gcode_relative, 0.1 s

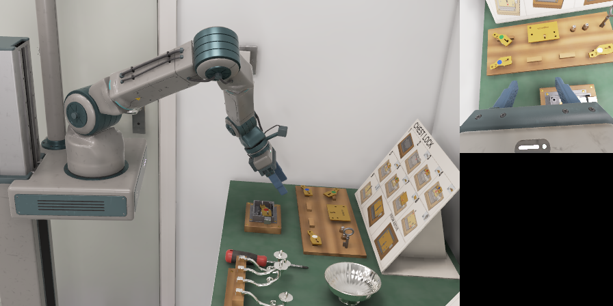R 568 88 87, 57 -3 -82, -11 -99 -4, 71. Base. Camera 328 -1328 779, 6 92 -39, 100 -4 4

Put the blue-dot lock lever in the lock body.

G91 G1 X16.1 Y16.9 Z-0.5 A-0.4 B0.2 C0.2 S74.2
